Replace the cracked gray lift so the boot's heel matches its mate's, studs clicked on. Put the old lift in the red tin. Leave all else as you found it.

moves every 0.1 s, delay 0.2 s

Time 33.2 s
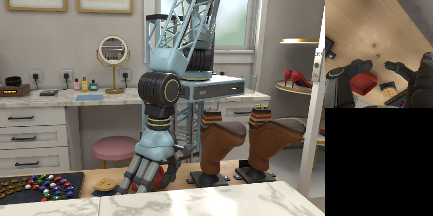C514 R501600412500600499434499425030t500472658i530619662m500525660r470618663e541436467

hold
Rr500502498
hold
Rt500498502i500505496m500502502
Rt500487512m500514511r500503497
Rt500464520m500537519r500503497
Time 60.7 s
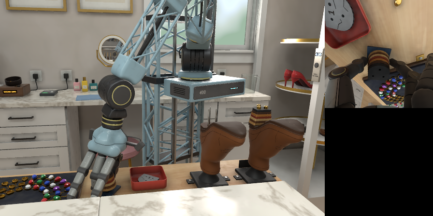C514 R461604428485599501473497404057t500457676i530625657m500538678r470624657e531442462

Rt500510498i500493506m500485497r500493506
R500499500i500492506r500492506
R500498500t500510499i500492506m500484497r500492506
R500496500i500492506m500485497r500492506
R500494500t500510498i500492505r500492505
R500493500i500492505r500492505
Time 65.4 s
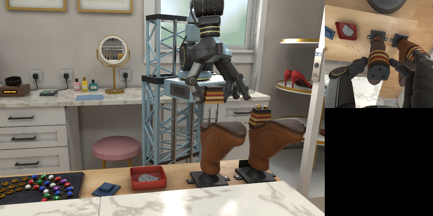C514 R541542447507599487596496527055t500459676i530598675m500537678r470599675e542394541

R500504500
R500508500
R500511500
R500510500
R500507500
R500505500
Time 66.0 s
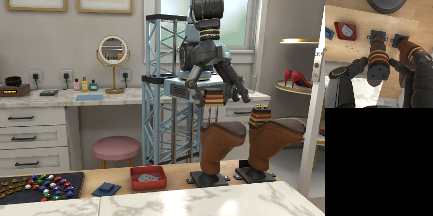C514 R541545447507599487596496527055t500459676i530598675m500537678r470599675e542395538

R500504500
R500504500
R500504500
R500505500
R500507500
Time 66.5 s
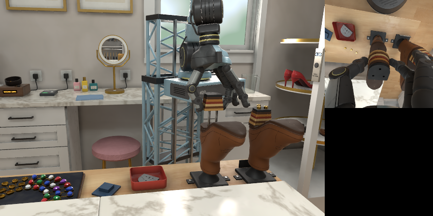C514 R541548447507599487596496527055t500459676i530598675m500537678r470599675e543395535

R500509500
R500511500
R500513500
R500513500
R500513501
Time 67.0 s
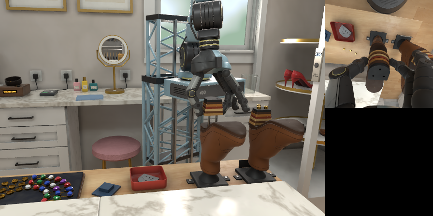C514 R541552447507599487596496527055t500459676i530598675m500537678r470599675e543396532

R500512500
R500512500
R500510500
R500508500
R500504500
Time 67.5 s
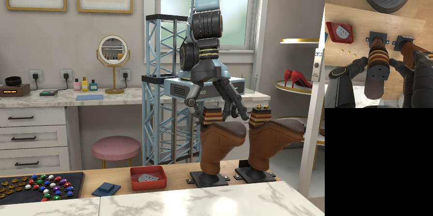C514 R541558447507599487596496527055t500459676i530598675m500537678r470599675e544398526

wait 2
Rt500507499i500499500m500488497
Rt500502500m500496500
R500499500t500499500i500501500m500501500
R500498500i500501500
R500495500t500499500
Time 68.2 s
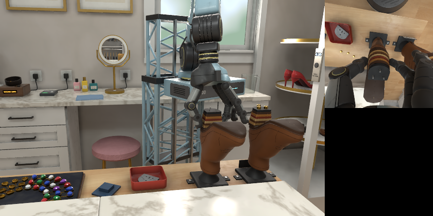C514 R541561447507599487596496527056t500458676i530597675m500538678r470599675e544398524

R500490500t500499500m500501500
R500484501t500497500m500503500
R500480501t500494500i500509495m500507500r500509495
R500479500t500491500i500515491m500510500r500514491
R500481499t500489500i500519487m500512500r500518488
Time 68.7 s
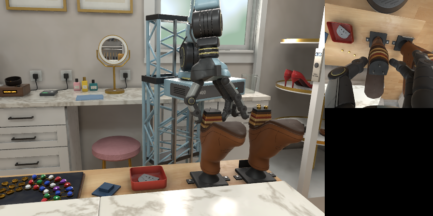C514 R541556447507599487596496527061t500456676i530599675m500540678r470599675e544397527

R500488499t500488500i500516488m500512500r500516488
R500494500t500487500i500511491m500512500r500511491
Rt500487500i500507494m500511500r500507494
Rt500490500m500509500
hold
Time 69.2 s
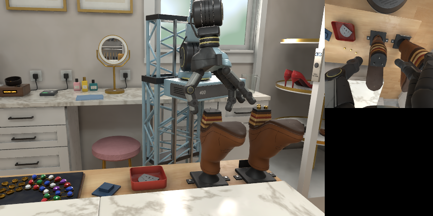C514 R541549447507599487596496527094t500440676i530621660m500558678r470621660e543395534

Rr500501499
Rt500499500i500501499
Rt500498500m500502500
Rt500492502m500508501
Rt500484502m500517501
Rt500481501m500521500
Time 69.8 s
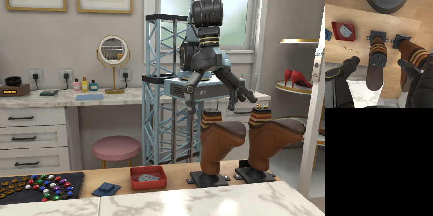C514 R541549447507599487596496527110t500432676i530624657m500566679r470624657e543395534

Rt500483499m500517499
Rt500489498
hold
hold
hold
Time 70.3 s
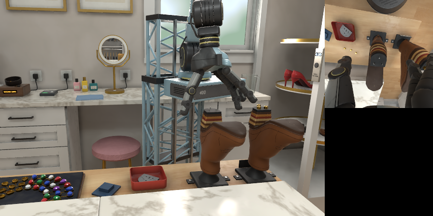C514 R541550447507599487596496527152t500409677i530625657m500591678r470625657e543395534

R500492500500502500500t500503500m500496500
R499483500500504500500t500507500m500492500
R498472499500509501500t500509500m500490500
R497467498501514501500t500510499m500490499
R493464494501518500500t500509499m500491499
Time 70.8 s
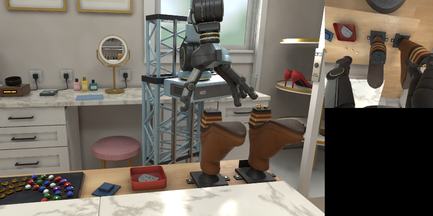C514 R541545447507599487597496523148t500413677i530625657m500584679r470625657e543395537

R488465492502520500500t500508499m500490499
R482471487502520500500t500507500m500490500
R478482484502520501500t500506500m500490500
R473496481501522501500t500507500m500489500
R469507479501525500500t500508500m500489500
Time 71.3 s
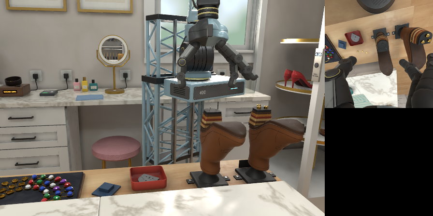C514 R536530444503599487600497494122t500425676i530625657m500570678r470625657e541393546

R469515479501527500500t500508499m500489500
R470521480502528500500t500508499m500489500
R473525482502528500500t500508500m500489498
R474527482501529500500t500509500m500489493
R475529483501529500500t500510500m500489488e508514457
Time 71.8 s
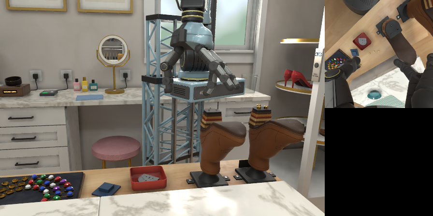C514 R520535433497600491585498448091t500436676i530625657m500551678r470625657e542396533

R477530484501530500500t500510500m500489485
R479532485501530499500t500509499m500490489
R478533485500530499500t500509495m500491495
R478534486500529499500t500510490m500492499
R480534486500529499500t500511486m500496500
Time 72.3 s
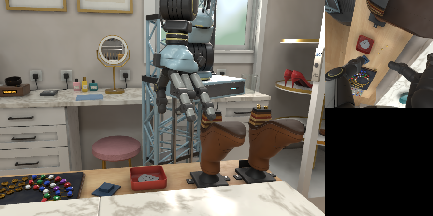C514 R509550425495600496548499412060t500449675i530625657m500533661r470625657e545403511

R482535487500529499500t500511487m500497500
R482535488500529499500t500510491
R483536490500528499500t500508496
R484536490500527499500t500506499
R486537490499525499500t500494504i500499501m500497499r500499501
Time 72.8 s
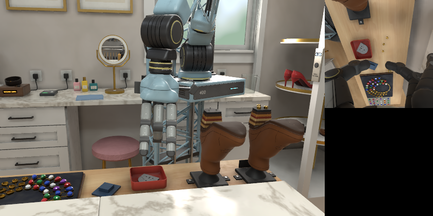C514 R499567418496600500498500400036t500467658i530625657m500526660r470625657e546415490

R487538490499524499500t500502501i500500501m500499500r500501500
R488539492499523499500t500503500e496529469
R489539493499522499500m500501500e495529471
R492538495499520499500e494527475
R494535496499517499500i500501499e493525479
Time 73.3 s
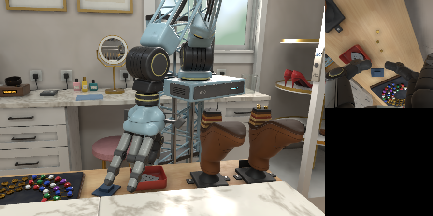C514 R492587414498600501456500410031t500470659i530624657m500525660r470625657e545430473

R496529498499513499500i500502498e495519484
R499521499499509500500
R500511500
R500505500499502500500i500503497
hold
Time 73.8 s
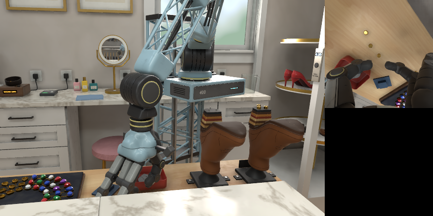C514 R490601412499600501435501424030t500472658i530623659m500526660r470624657e542441462

hold
hold
R501508499t500502500i500502498m500498500
R501515498t500505500m500495500
R501518498
R500513499t500504500m500495500
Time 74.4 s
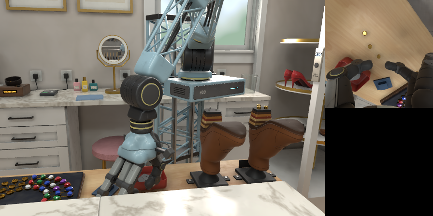C514 R490603412500600500435500424030t500472658i530622659m500525660r470624657e542442461

R500509500t500503500m500495500
R500508500t500503500m500495500
R500506500t500504499m500495500
Rt500504499m500495500
Rt500504500m500495500
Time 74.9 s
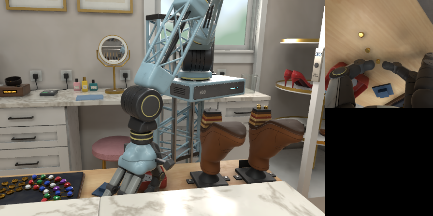C514 R490610411500600500435500424016t500478659i530622660m500518660r470624657e540447458

Rt500504500m500495500
Rt500504500m500495500
Rt500505500m500495500
Rt500501498m500497498
R500500500t500503497i500500499m500493495r500498502
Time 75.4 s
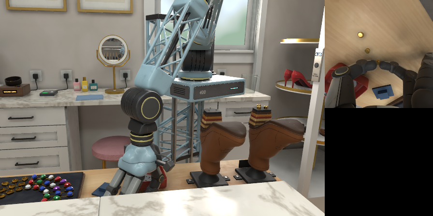C514 R490610411500600500435500424005t500483658i530622660m500511661r470624657e540447458

R500497500t500506495i500496503m500489492r500493506
R500493500i500493505m500489493r500490508
R501489500t500508495i500494504m500488493r500491507
R501489500i500497502r500492506
R500492500i500499500r500492505
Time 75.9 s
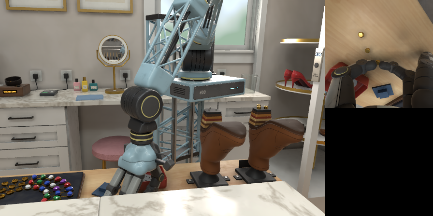C514 R490609411500600500435500424005t500482658i530613666m500510660r470618663e540446459

Rr500492505
Rr500493504
Ri500504497r500493504
hold
R501493500500501500500r500495503
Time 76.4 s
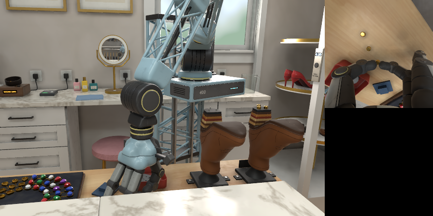C514 R490606412500600500435500424005t500482658i530603673m500510660r470606671e541444460

R501482500500504500500
R503467501500508500500
R505456504501512499500
R509449506501515499500
R512447509501517499500e527473527
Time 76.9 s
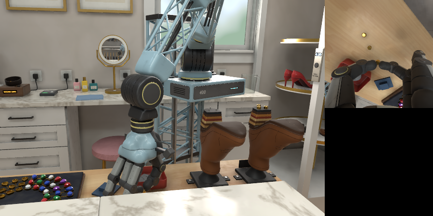C514 R490600412500600500431500428005t500482658i530602674m500510660r470599675e543441463

R517448511501519499500
R522450513502521499500
R525453516502522499500
R529456518502522499500
R532460521501523498500
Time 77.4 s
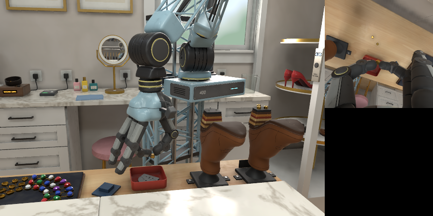C514 R497574416502600501412502452005t500482658i530602674m500510660r470599675e556426477

R535463522501523498500
R537466524501522498500
R539470524502521498500
R540474525501520498500e508476546
R541478526501519499500e492473551
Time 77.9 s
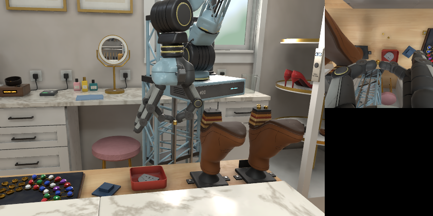C514 R513554426504600500401504489005t500482658i530602674m500510660r470599675e567413498

R542482527501518499500e479472553
R542487527501517499500e477477549
R540493525501514498500e479483541
R532501520500510498500e488490526
R521506513500507499500e497496512
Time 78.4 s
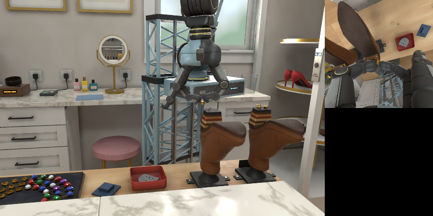C514 R534543439506600499403506522005t500482658i530602674m500510660r470599675e563401523

R511506506
R505503502
hold
hold
hold
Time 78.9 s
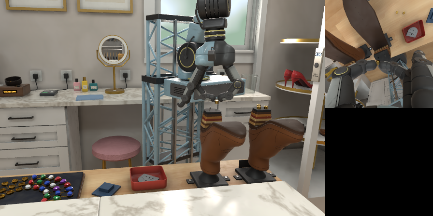C514 R544545446507600498406507533005t500482658i530602674m500510660r470599675e561398530

R500505500500501500500t500510494m500486492
R500509500499501499500t500513492m500482489r500500499
R500511500
R500508501m500481489r500499500
R500506501r500497501
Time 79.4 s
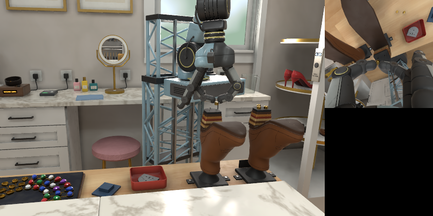C514 R544547446507600498406508534004t500482659i530602674m500510660r470598675e561398529

R501505500t500514491
R500505499m500482489r500497501
R500506500
R500507500
R500509500
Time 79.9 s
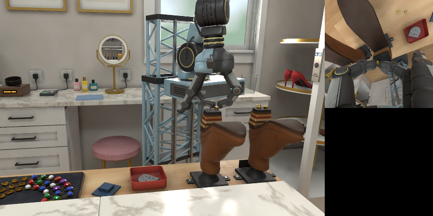C514 R544550446508600498406508534004t500482659i530602674m500510660r470595676e562399526

R500512500
R500514500t500513493i500506496m500481489
R500515500
R500516500
R500516500
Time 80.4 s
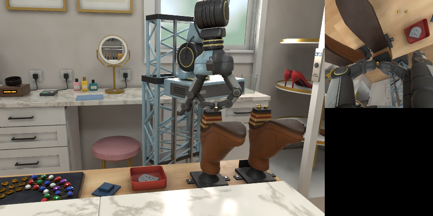C514 R544551446508600497406509534005t500482657i530602674m500510658r470595676e563400525

hold
R500511500
R500506500
R501501500
R501497500
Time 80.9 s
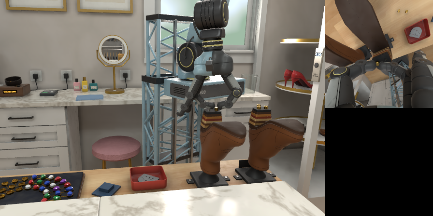C514 R543551446509600497406509533005t500481656i530602674m500510657r470595676e563400525

R501497500
R500498500
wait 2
R500499500500501500500t500507496i500503498m500490494
Rt500500499i500501500m500499500
R501499500500502500500t500499500m500501500
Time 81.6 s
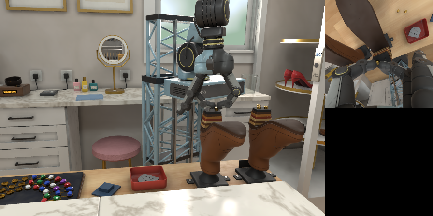C514 R543550446508600498406508534003t500483659i530602674m500509660r470595676e562400526

R500498500
R500493500t500498500m500502499
R498488500t500498500m500502499r500502499
R493481496500495500500t500495500i500506496m500507500r500509496
R487480490500489501500t500493499i500513491m500509500r500516491
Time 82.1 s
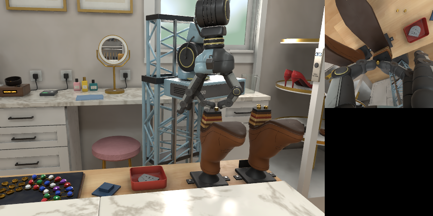C514 R544550446508600498407508536006t500482659i530603673m500511660r470595676e562399527

R475485479500481501500t500491499m500511500r500517490
R464493472501475502500i500512491m500509500r500516490
R459504468501470502500t500497499i500510492r500512492
R460511468500468503500t500499500i500508493r500510492
R462519470499466502500
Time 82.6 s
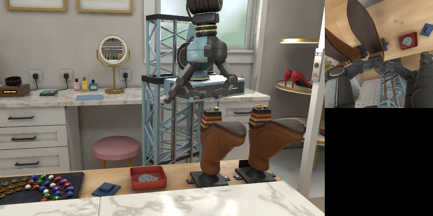C514 R534542439507600499401507513026t500473658i530616664m500522660r470614665e560400524

R463526471499464503500i500502498
R464534472498464503500i500504496
R467540474498465503500r500501499
R471545478498468502500
R475550480498474501500i500503497
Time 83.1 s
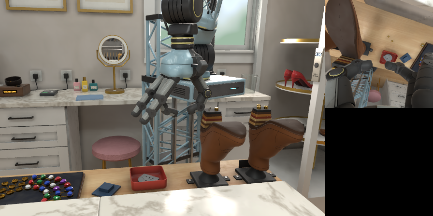C514 R515552423502600502411503455030t500472658i530621660m500525660r470624657e556409501

R479553484498483501500
R484555488498492501500
R488557491i500503497
R492558493
R495554496
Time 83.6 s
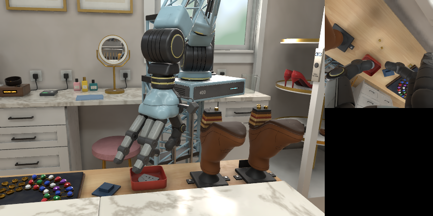C514 R503577414500600501435501424030t500472658i530620661m500525660r470624657e546423480

R498544498i500503497
R500530500
R501515500i500503497
R500505500i500506494
R500501500
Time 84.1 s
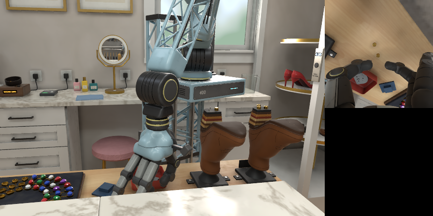C514 R500601412500600501435501424030t500472658i530618663m500525660r470624657e540437466

hold
hold
hold
R502508500t500502500m500499500
R502515500t500505500m500495500
R502517500t500505500
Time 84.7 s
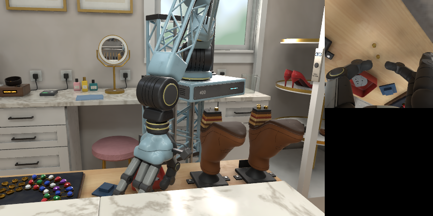C514 R500602412500600500435500424030t500472658i530619662m500525660r470624657e539438465

R501512500t500504500m500495500
R501509500t500503500m500495500
R500509500t500503500m500495500
Rt500503500m500495500
R500502500t500504500m500495500
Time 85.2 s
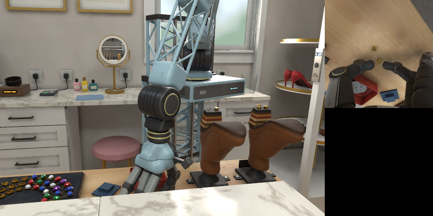C514 R501609412500600500435500424019t500477658i530619662m500519660r470624657e538442462

Rt500504500m500495500
Rt500504499m500495500
Rt500505499m500495500
Rt500505500m500495500
Rt500500499m500498499
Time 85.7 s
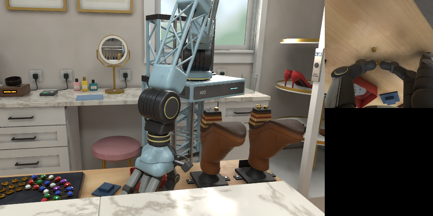C514 R501610412500600500435500424006t500482658i530619662m500512660r470624657e538443461

Rt500503497i500504497m500494496r500496504
R500497500t500505496i500499500m500490493r500493506
R500493500t500507496i500495504m500489493r500493506
R500489500t500508496i500492506m500488493r500492506
R500489501i500492506r500492506
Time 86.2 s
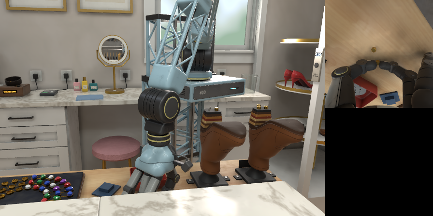C514 R501610412500600500435500424004t500482658i530620661m500510660r470621660e538443461

R500492501i500492505r500492506
Rt500509495i500492505r500492505
Ri500492505r500492505
Ri500492504r500492505
R500500500i500494503r500492504
